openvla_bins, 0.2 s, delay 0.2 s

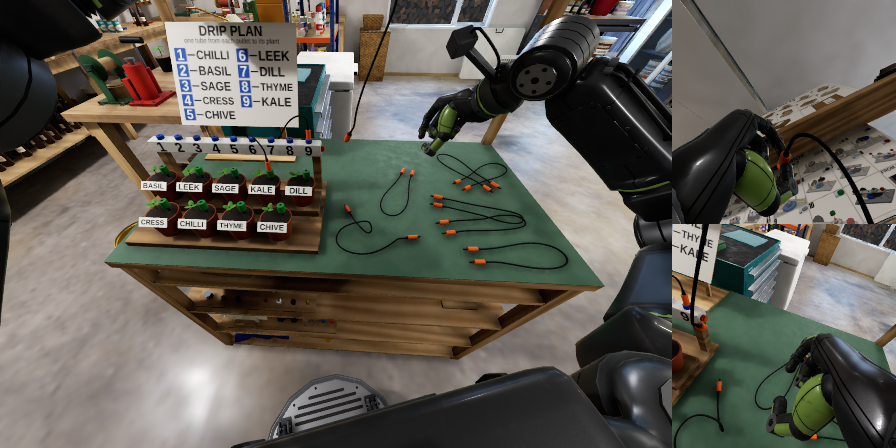R 179 -166 473, -37 57 73, 10 -76 65, 19, tips 17 23 106, 17 71 108, 6 44 74, -10 40 66, -21 39 60. L 27 -510 220, 32 -70 64, 0 67 74, 2, tips 18 -33 107, 19 -56 108, 7 -45 62, -10 -43 56, -22 -42 50. Base. Camera 494, 0 -67 -74

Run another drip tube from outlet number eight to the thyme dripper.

121 136 137 129 115 151 52 128 128 128 128 128 128 128 128 128 128 128 128 128 128 128 128 128 128 128 128 128 0 128 128 128 128 128 128 128 128 128 128 128 128 128 128 128 128 128 128
